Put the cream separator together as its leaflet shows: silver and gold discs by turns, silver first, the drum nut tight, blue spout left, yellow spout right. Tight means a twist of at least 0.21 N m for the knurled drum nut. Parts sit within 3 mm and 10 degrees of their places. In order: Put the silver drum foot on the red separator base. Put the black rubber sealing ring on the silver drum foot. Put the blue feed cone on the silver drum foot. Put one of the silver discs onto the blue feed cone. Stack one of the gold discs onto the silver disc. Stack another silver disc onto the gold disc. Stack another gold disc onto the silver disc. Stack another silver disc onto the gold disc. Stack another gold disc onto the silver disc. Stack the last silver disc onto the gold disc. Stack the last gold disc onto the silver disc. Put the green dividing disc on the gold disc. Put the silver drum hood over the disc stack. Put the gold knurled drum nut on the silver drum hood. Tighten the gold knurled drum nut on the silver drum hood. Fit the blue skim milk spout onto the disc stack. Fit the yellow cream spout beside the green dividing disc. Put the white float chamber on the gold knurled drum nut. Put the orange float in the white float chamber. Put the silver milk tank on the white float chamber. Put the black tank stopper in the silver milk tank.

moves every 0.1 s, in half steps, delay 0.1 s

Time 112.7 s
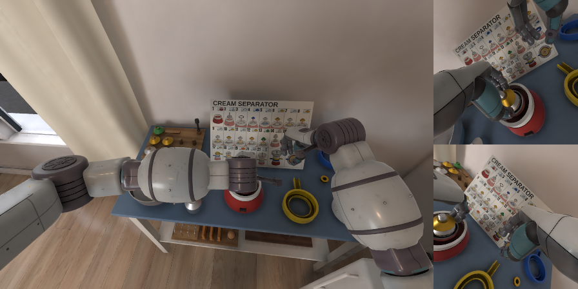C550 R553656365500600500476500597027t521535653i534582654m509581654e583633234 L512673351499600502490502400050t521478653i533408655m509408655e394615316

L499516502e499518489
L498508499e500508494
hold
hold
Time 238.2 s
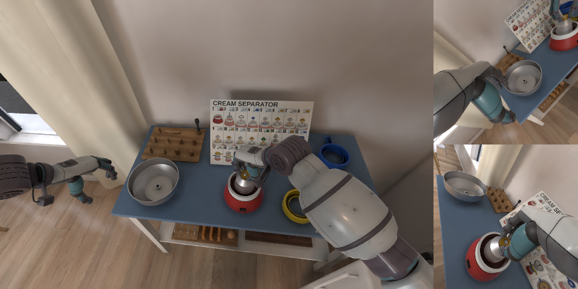C550 R511661352497600503449496586022t521536653i534578654m508580654e590626235 L390648335500600500457500410076t521491653i534394654m509394654e279575256

R497498500501554498500
R500500500501554498500
R500500500500552497500
R497500500500552497500
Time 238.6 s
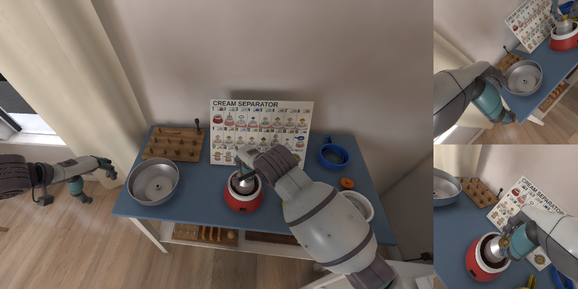C550 R510661352498600504486496599022t521536653i534578654m508580654e580638233 L390648335500600500457500410076t521491653i534394654m509394654e279575256

R499500502500554497500
R499500502500554497500
R499500502500552497500
R499500502500552497500
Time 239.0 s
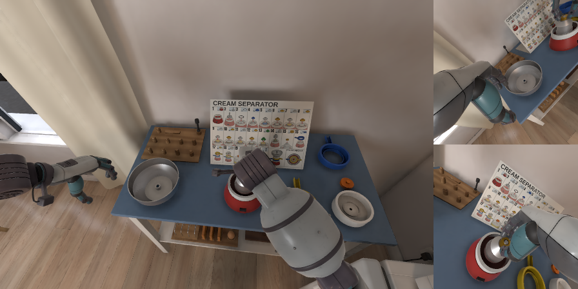C550 R510661352500600504525496597022t519536653i534577654m508580654e566649236 L390648335500600500457500410076t521491653i534394654m509394654e279575256

R499500502498554499500
R499500502497554497500
R500500500497550497500
R500500500498536496500
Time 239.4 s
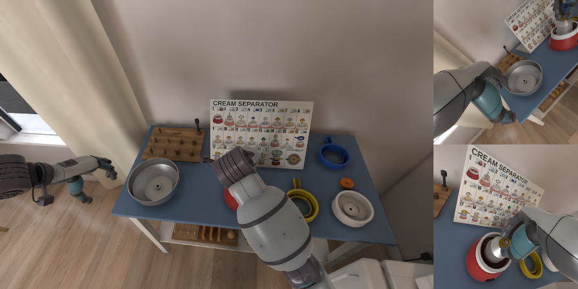C550 R510661352501600504560496580021t517537652i534577654m508580654e551658242 L390648335500600499457500410076t521491653i534394654m509394654e279575256

R500500500500522497500t509524493i498490497m500487495
R501500498500498500500
hold
hold
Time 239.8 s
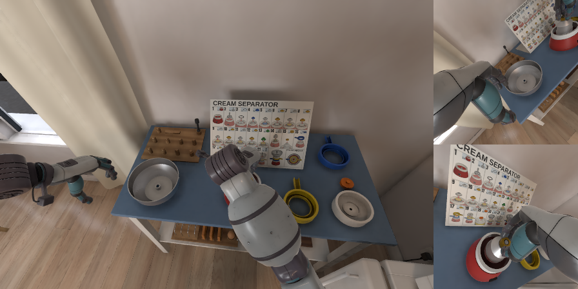C550 R510661352502600504563496577021t518537653i534577654m509580654e549659243 L390648335500600500457500410076t521491653i534394654m509394654e279575256

hold
hold
R500500500t508521494i498491497m499489495
R500500500497496500500t503509498i499496499m500495498
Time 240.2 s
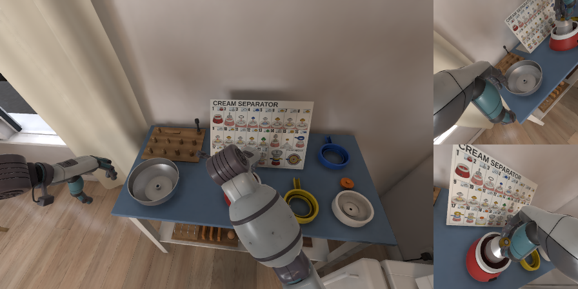C550 R510661352502600504563496577021t518537653i534577654m509580654e549659243 L390648335500600499457500410076t521491653i534394654m509394654e279575256

R500498500497484500500t500499500i500501500m501500500
R501498498499470502500m500501500
R503498500500444500500i500501500m500501500
R503498500500420500500t500500499m500501500e603438457
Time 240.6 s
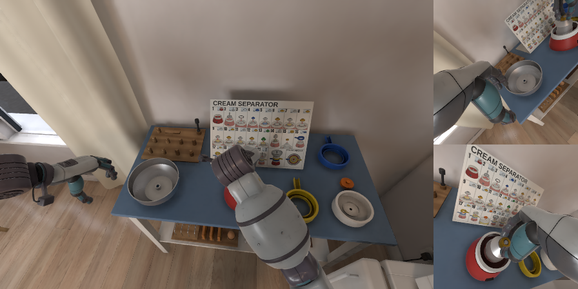C550 R510661352502600503543497590026t518534653i534579654m509582655e557655239 L390648335500600499457500410076t521491653i534394654m509394654e279575256

R503498497500410503500t500498500i500502500m500502500
R503498500500410503500t500496500i500504500m500505500
R503500500500408503500i500504500m500504500
R502500501500408506500t501498500m500502500
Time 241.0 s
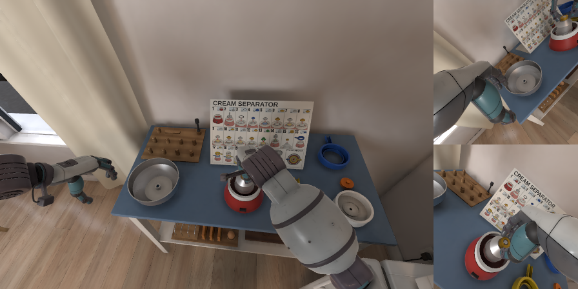C550 R511661352502600503477498597033t518531653i534583654m509586655e581636235 L390648335500600500457500410076t521491653i534394654m509394654e279575256

R502498501499410507500t502500500
R502498501499412504500i499501500m500499500
R503498503499416504500t502500501
R503498503499418504500
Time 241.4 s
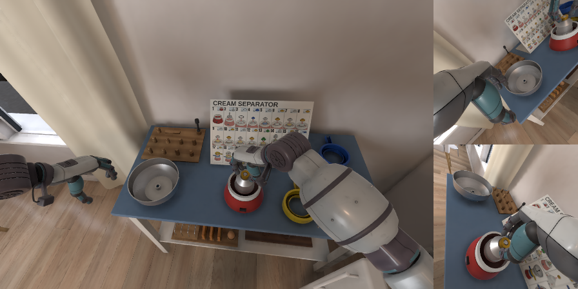C550 R511661352499600502423498563034t520531653i534584654m509585655e594618242 L390648335500600500457500410076t521491653i534394654m509394654e279575256

R503498503499414504500i500501500
R502500501497412503500
R499500502497424503500
R499500502497446500500
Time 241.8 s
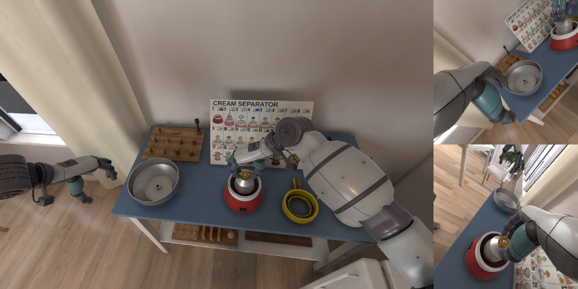C550 R511661352497600501400497508034t521531654i534585654m509585655e591617255 L390648335500600499457499410076t521491653i534394654m509394654e279575256

R499498502497470500500
R500498500497488500500
hold
hold
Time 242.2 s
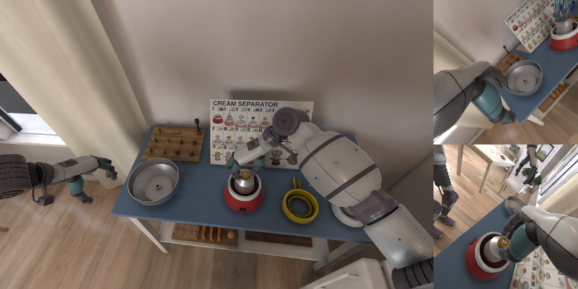C550 R511661352497600500400497494034t521531654i534585654m509585655e589618259 L390648335500600500457500410076t521491653i534394654m509394654e279575256

hold
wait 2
R500502500500502500500t501504500i500498500m500497500
Rt501506500i500495500m500494500
R500502500500504500500t500506500i500492500
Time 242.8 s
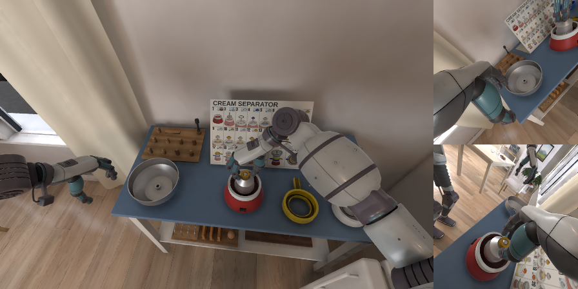C550 R511661352497600500400497495031t521533654i534584654m509583655e589618259 L390648335500600500457500410076t521491653i534394654m509394654e279575256

R500500500500508500500t500501500i500495500m500494500
R498500499500516500500t500502499i499500500m500498499
R498500499500524500500t501512497i499497499m500495498
R500500500500538500500t502522494i499493498m499491496
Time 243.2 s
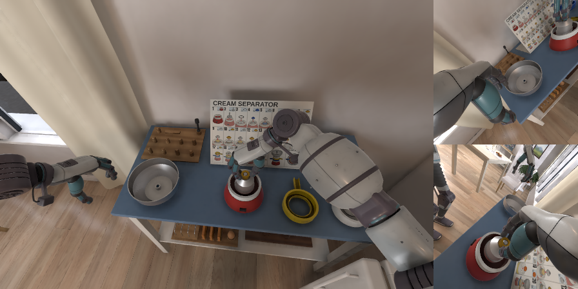C550 R511661352497600500400497504026t521534654i533580655m509580655e590617256 L390648335500600499457500410076t521491653i534394654m509394654e279575256

R500500500502548501500t503524493i499490497m499489496
R498500499503552500500t502525492i499489496m499488495
R498498499503552500500t503526492m499487495
R500498500502554501500t505526492
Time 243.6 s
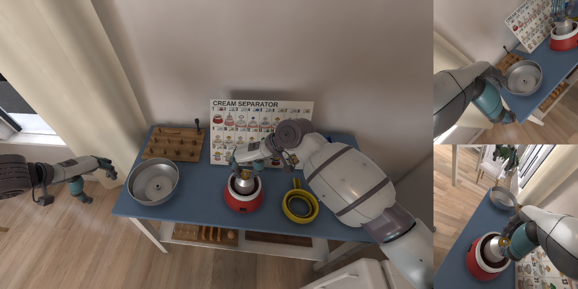C550 R511661352497600501407497538022t519536653i534578654m509580655e594615247 L390648335500600500457500410076t521491653i534394654m509394654e279575256

R499498502502554501500t507526492
R499498502503554500500e500510466
R499498502503554500500
R497498500500554500500t509526492
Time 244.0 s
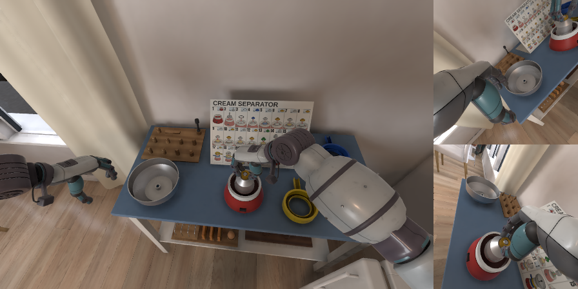C550 R511661352497600502429497571021t517537653i534577653m508579655e595616240 L390648335500600500457500410076t521491653i534394654m509394654e279575256

R499500502501554498500
R499500502501554498500t511526492
R499500502501552498500
R499500502501540498500
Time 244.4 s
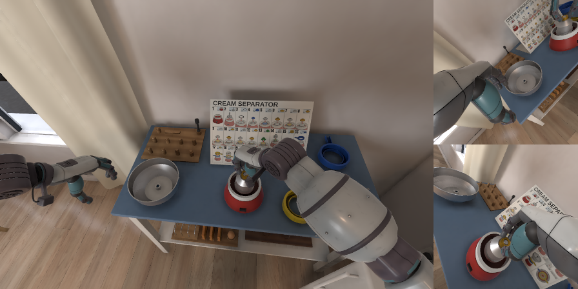C550 R510661352498600503462497592021t516537653i534577653m509580655e590625236 L390648335500600500457500410076t521491653i534394654m509394654e279575256

R499500502501526498500t512526492
R499500502498520499500
R500500500500500500500
Rt514526492i497491498m500487494
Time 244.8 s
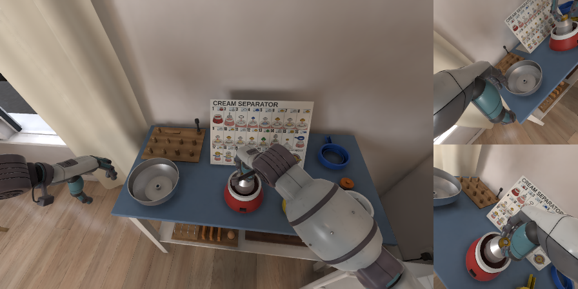C550 R510661352499600503478497598021t516537653i535577653m508580655e587630235 L390648335500600500457500410076t521491653i534394654m509394654e279575256

hold
hold
hold
Rt512525492
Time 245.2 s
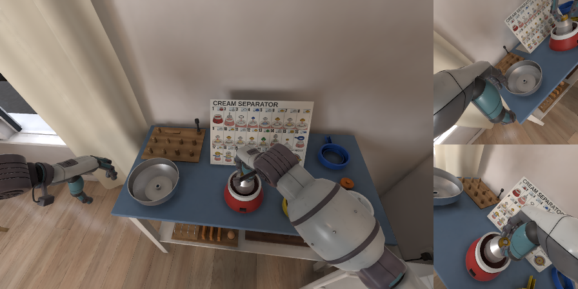C550 R511661352498600504475496597021t518537653i534578654m509580655e588628235 L390648335500600500457500410076t521491653i534394654m509394654e279575256

R499500502498500499500t506512497i499495499m500494498
R499500502498496499500t499500500i501500500m500500501
R499502502498486499500i500501500m500501500
R499502502500470500500t500500499
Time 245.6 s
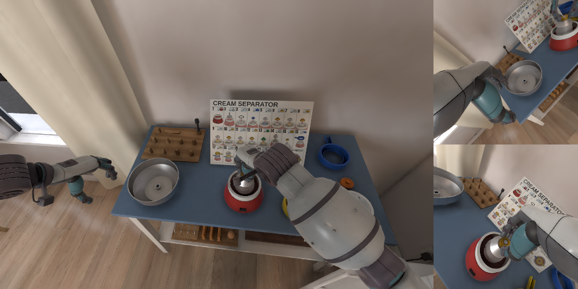C550 R510661352499600503472497596024t518535653i535578654m509580655e589627236 L390648335500600500457500410076t521491653i534394654m509394654e279575256

R499502502500448500500t501500500i499501500m500501500
R502502501500430500500t501500500i500502500m500502500
R502500501499422502500t501496500i500506500m500506500
R503500503499420502500t502496500i500505500m500505499
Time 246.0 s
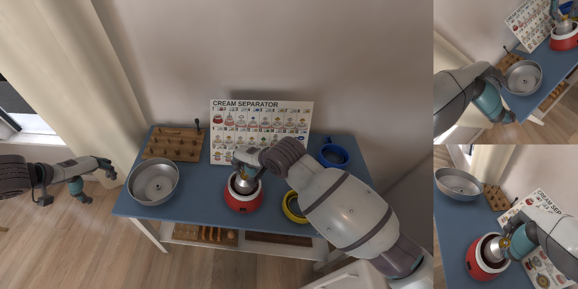C550 R510661352499600503435497576028t518533653i534580654m509582655e597613242 L390648335500600500457500410076t521491653i534394654m509394654e279575256

R503500503499420502500t503496499m500502499
R502500501499416502500t502499500
R502500501497414503500t501501500m500499500
R500498503496430502500
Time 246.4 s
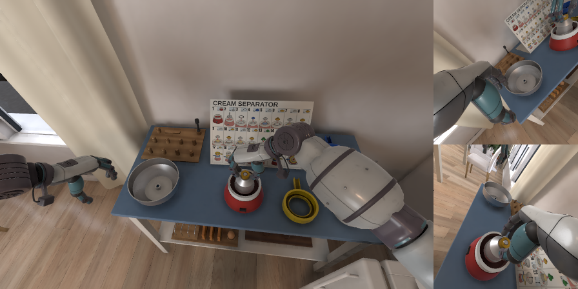C550 R511662352498600502403497525036t521529653i534585654m509586654e594612253 L390648335500600500457500410076t521491653i534394654m509394654e279575256

R499500502497450500500
R498500499497474500500
R501500498497490500500
R500498500
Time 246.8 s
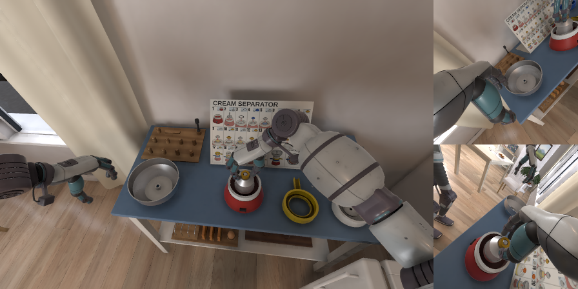C550 R511662352496600500400496495034t521530653i534585654m509585654e591614259 L390648335500600499457499410076t521491653i534394654m509394654e279575256

R500500500500500500500
hold
hold
hold
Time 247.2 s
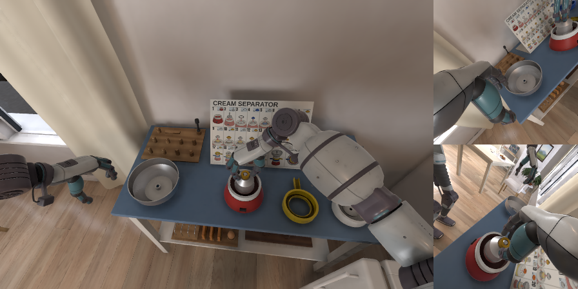C550 R511661352496600500400496495034t521531653i534585654m509585654e590615260 L390648335500600500457500410076t521491653i534394654m509394654e279575256

R501500498500502500500t500503500i500498500m500497500
Rt500506500i500494500m500494500
R501498498500504500500t500509500i500491500m500491500
R500498500500508500500t500504500i500496500m500495500
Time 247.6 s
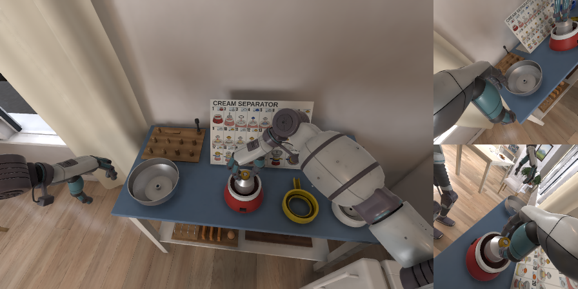C550 R511661352496600500400496496025t521535653i534579655m509580655e591614259 L390648335500600500457500410076t521491653i534394654m509394654e279575256

R500500500500516500500t500501500i499500500m500499500
R500500500500524500500t501510497i499497499m500496498
R501500498500538500500t502520494i499492497m499491496
R498500499500548500500t504526491i498488496m499487494
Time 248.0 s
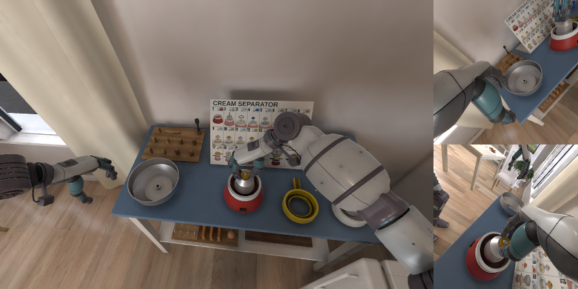C550 R511661352497600500401497515023t520536653i534578654m509580655e594613255 L390648335500600499457500410076t521491653i534394654m509394654e279575256

R498498499503552500500t505525492
R498498499503554500500i498489497m499486495
R500498500502554501500t509525492
R502500501500484500500m500485494e495506512
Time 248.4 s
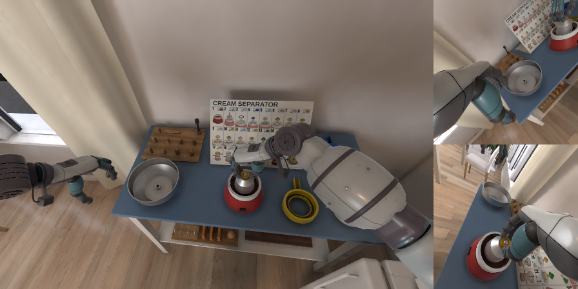C550 R511661351497600501414497551021t514537652i534576654m508580655e598609246 L390648335500600500457500410076t521491653i534394654m509394654e279575256

Rt513525492
hold
R498500499
hold
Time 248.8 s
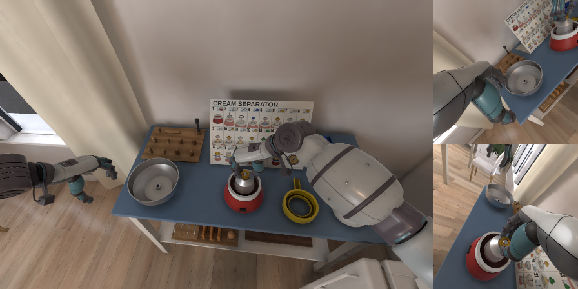C550 R511661352497600501407497536022t520537653i535577654m509580655e597610249 L390648335500600499457499410076t521491653i534394654m509394654e279576256

R498500499500504500500
R498500499500512500500
R498500496500520500500
R498500499500524500500
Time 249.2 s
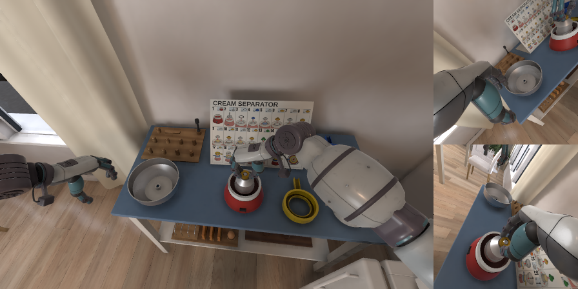C550 R511661351497600501410497543022t519537653i535577654m509580655e597610248 L390648335500600499457500410076t521491653i534394654m509394654e279576256

R498500499500524500500
R500500500500524500500
R500500500502520501500
R500500500502512501500
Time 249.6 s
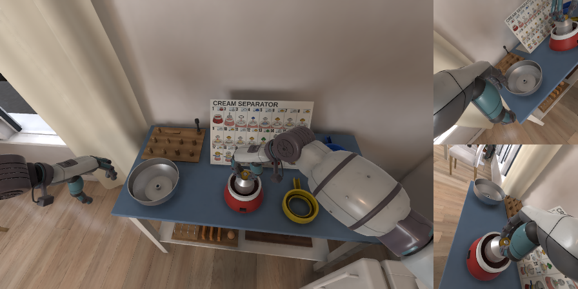C550 R511661351497600502418497557021t520537652i534576654m509581655e599609245 L390648335500600500457500410076t521491653i534394654m509394654e279576256

hold
R500500503
hold
R502500501500504500500
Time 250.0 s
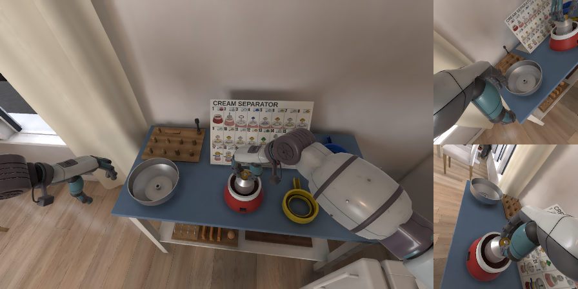C550 R511661351497600502419496559021t520537652i534576654m509581655e599609244 L390648335500600500457500410076t521491653i534394654m509394654e279576256

R500500500500514500500
R500500500500522500500
R500500500500524500500t508524493m499484493
R500500503501522498500
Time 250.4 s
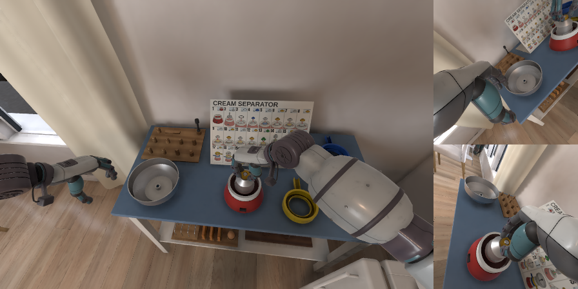C550 R510661351497600502427496568021t519537652i534575654m510581655e599609242 L390648335500600500457500410076t521491653i534394654m509394654e279576256

hold
R502500501
R502500501500502500500t510525492
hold
R502500501500506500500
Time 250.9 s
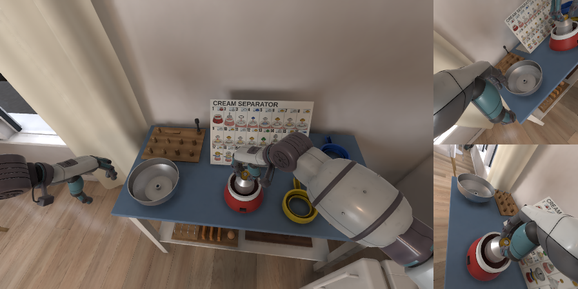C550 R510661351498600502430497571021t519537653i534576654m510581655e599609242 L390648335500600500457500410076t521491653i534394654m509394654e279576256

R500500500500514500500
R500500500500522500500
R500500500500526500500t511525492m498483493
R502500501500522500500
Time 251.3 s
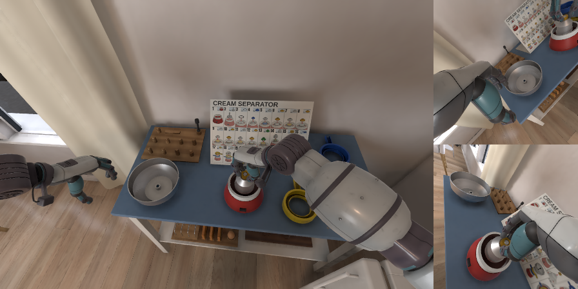C550 R510661351498600502440497580019t525538653i534574654m509581655e598611240 L390648335500600500457500410076t521491653i534394654m509394654e279576256

Rt503523493
hold
R504500501
R504500501500504500500
hold
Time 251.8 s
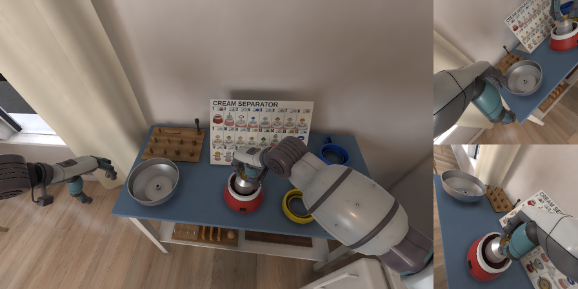C550 R510661351498600503443497582019t525538653i534574653m509581655e598612240 L390648335500600500457500410076t521491653i534394654m509394654e279576256

Rt502523493i498494498
R504500501501504498500
R502500501501514498500
R502500501500522500500
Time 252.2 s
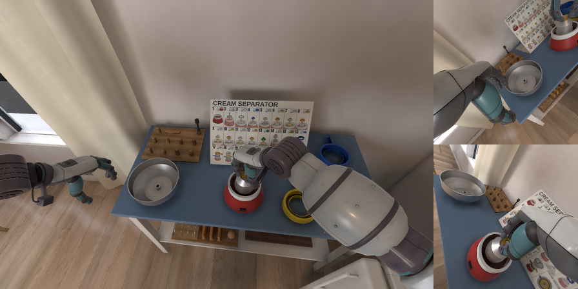C550 R510661351498600503445496584019t524538653i533574654m509581655e597613239 L390648335500600500457500410076t521491653i534394654m509394654e279576256

R503500500500526500500
R504500501500522500500
Ri499495498m499481491
R506500502500506497500t499519493m499480491
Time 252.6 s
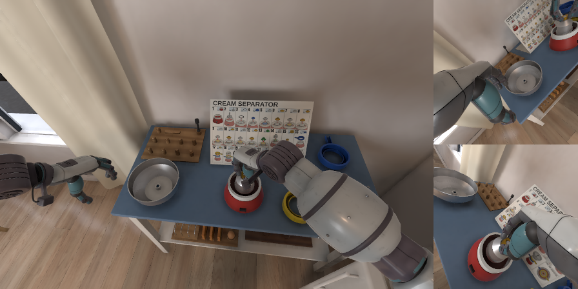C550 R509661351498600503458496591016t526541653i532572653m509582655e595617238 L390648335500600500457500410076t521491653i534394654m509394654e279576256

hold
R507500501500502500500
Rt497519493i500497499
hold
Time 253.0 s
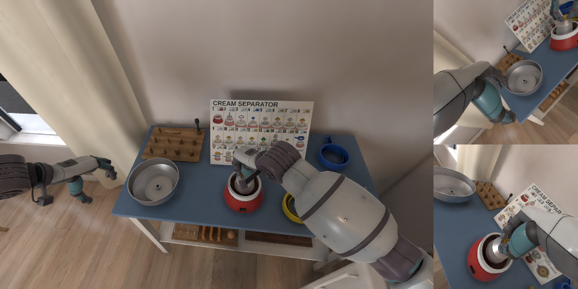C550 R509661351498600503459496591015t527541652i533572653m509582655e595618238 L390648335500600500457500410076t521491653i534394654m509394654e279576256

R503500500500500500500t496518493
hold
R503500500
Rt496519494i500499500
R500500500500500500500
Rt495519494
R503500500
hold
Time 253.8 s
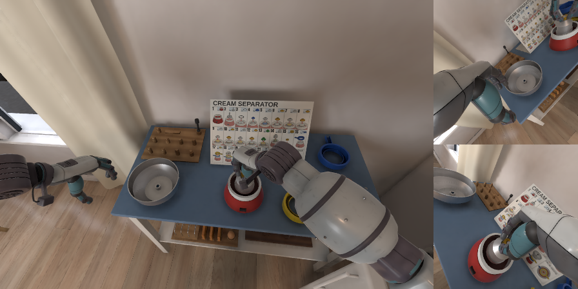C550 R509661351498600503459496591016t524541653i533571653m509582655e595618238 L390648335500600500457500410076t521491653i534394654m509394654e279576256

R500500500
hold
Rt495519493i499495498m499482492
hold
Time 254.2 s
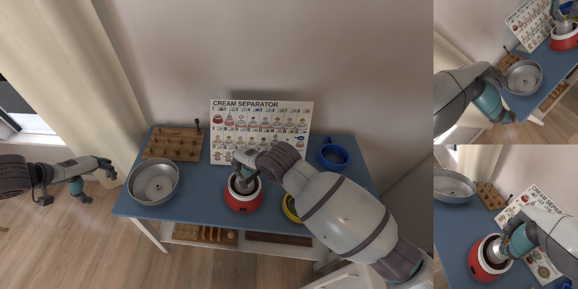C550 R509661351498600503459496591016t524540653i533571653m509582655e595618238 L390648335500600500457500410076t521491653i534394654m509394654e279576256

Rt496517494i499497499m499483493
Rt499508498i499500500m500492497
Rt501500500i500502501m501500500
Rm500501500
Rt500499500i501502500
